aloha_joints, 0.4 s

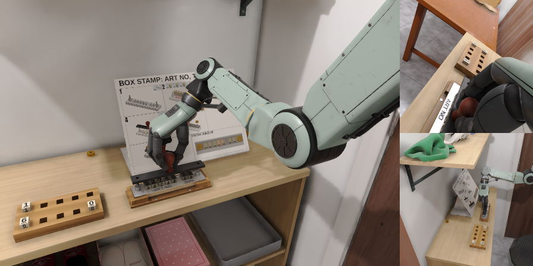R joints -23 25 74 40 -98 -80, 515 326 90, -6 2 -100, -34 94 4, 8, tips 19 42 148, 31 72 150, 8 67 149, -14 52 68. Torso joints 731. Camera -139 291 508, 89 -6 -45, -6 -100 3
[-0.395, 0.441, 1.297, 0.695, -1.707, -1.400, 0.07, 0.019, 0.042, 0.148, 0.031, 0.072, 0.150, 0.008, 0.067, 0.149, -0.014, 0.052, 0.068, 0.731]

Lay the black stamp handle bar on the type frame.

[-0.394, 0.445, 1.286, 0.695, -1.702, -1.405, 0.00, 0.024, 0.062, 0.141, 0.027, 0.052, 0.142, 0.008, 0.065, 0.148, -0.014, 0.052, 0.068, 0.731]
